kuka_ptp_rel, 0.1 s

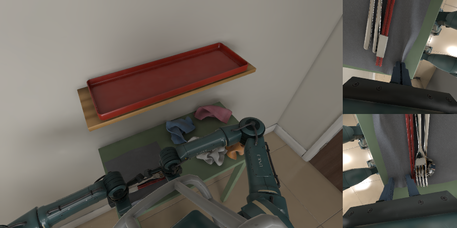R joints 93 35 -98 119 -90 83 -7, 366 -96 15, 0 0 -100, 100 1 0, 31. L joints 93 36 -98 120 89 -83 -6, 363 100 13, 0 0 -100, -100 0 0, 2. Torso joints 250. Base. Camera 53 44 836, 60 -29 -75, -44 -90 -1

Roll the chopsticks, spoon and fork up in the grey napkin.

R: PTP_REL {A1 -0.05, A2 -0.02, A3 -0.04, A4 -0.01, A5 -0.05, A6 -0.04, A7 0.01}
L: GRIP(3.4)
